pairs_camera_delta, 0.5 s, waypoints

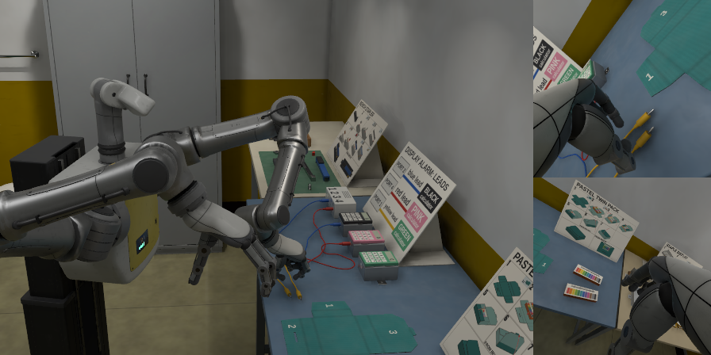R -60 169 969, -2 93 36, 99 7 -13, 104, tips 9 -10 133, 25 112 135, 6 113 135, -11 113 131. L 61 279 1605, -5 81 58, -99 5 -15, 9, tips 17 -33 122, 18 -69 123, 7 -47 80, -11 -43 71. Base. Camera 886, 1 -93 -36

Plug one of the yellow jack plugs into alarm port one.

R: position x=+0 y=+0 z=+0 thumb thumb_x=+0 thumb_y=+0 thumb_z=+0 index index_x=+0 index_y=+0 index_z=+0 middle middle_x=+0 middle_y=+0 middle_z=+0 ring ring_x=+0 ring_y=+0 ring_z=+0 | L: position x=-4 y=+39 z=+18 rotation rx=-0.4 ry=-8.0 rz=-2.9 grip=+1 thumb thumb_x=+0 thumb_y=+1 thumb_z=+0 index index_x=+0 index_y=+0 index_z=+0 middle middle_x=+0 middle_y=+0 middle_z=+0 | base forward=+0 left=+0 turn_left=+0.0
